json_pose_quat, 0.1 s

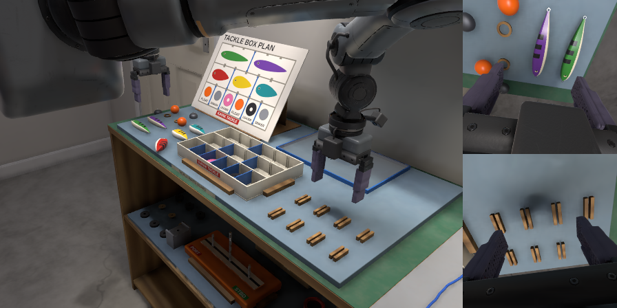R 447 -298 97, 0 0 -100, 1 -100 0, 93. L 404 417 117, 0 0 -100, -100 0 0, 94. Base. Camera -153 -692 510, 56 70 -45, 78 -62 1
{"right": {"position": [0.447, -0.298, 0.097], "rotation": [0.001, -1.000, -0.004, 0.000], "gripper": 0.093}, "left": {"position": [0.404, 0.417, 0.117], "rotation": [0.001, -0.708, 0.706, -0.001], "gripper": 0.094}, "base": [0.000, 0.000, 0.000]}

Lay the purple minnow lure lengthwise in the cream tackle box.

{"left": {"position": [0.404, 0.417, 0.111], "rotation": [0.000, -0.709, 0.706, -0.001], "gripper": 0.054}}
